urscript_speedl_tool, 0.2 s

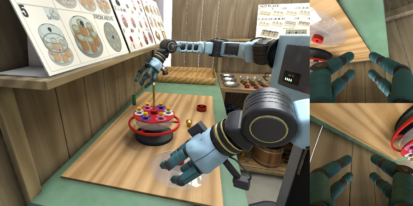R -65 239 901, -59 74 -32, 48 0 -88, 31, tips 18 -24 131, 19 24 131, -19 23 131, -19 -24 131. L 43 281 339, -54 74 40, -60 0 -80, 24, tips 18 20 131, 19 -20 131, -19 -20 131, -19 21 131. Base. Camera 427, 0 36 93, 100 1 0

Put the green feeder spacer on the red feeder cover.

speedl(in_tool([0.092, -0.214, 0.021, 0.50, -0.02, 0.51]), a=5) # right
rq_move(183) # right
set_thumb([0.000, 0.000, 0.000]) # right
set_index([0.000, 0.000, 0.000]) # right
set_middle([0.000, 0.000, 0.000]) # right
set_ring([0.000, 0.000, 0.000]) # right
speedl(in_tool([0.000, 0.000, 0.000, 0.00, 0.00, 0.00]), a=5) # left
rq_move(199) # left
set_thumb([0.000, 0.000, 0.000]) # left
set_index([0.000, 0.000, 0.000]) # left
set_middle([0.000, 0.000, 0.000]) # left
set_ring([0.000, 0.000, 0.000]) # left
set_base([0.000, 0.000, 0.00])
